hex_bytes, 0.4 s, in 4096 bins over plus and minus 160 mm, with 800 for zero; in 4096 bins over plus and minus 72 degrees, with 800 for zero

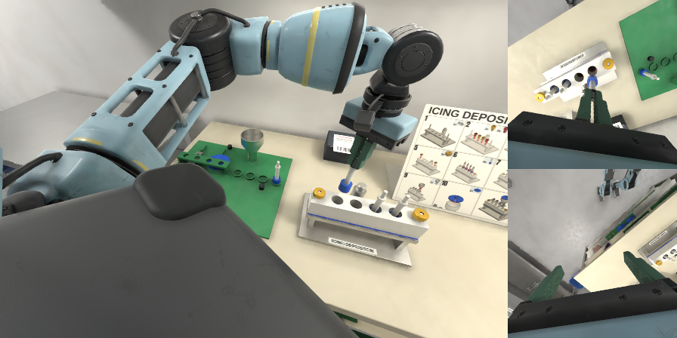R 424 104 -125, 0 100 0, -67 0 75, 110. L 223 288 338, -1 100 0, -55 -1 83, 7. Base. Head 48 43. Camera 1408, 0 68 74, 100 0 0

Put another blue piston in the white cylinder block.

80080080080080080000078765289E8027FB80AFFF800800800800800
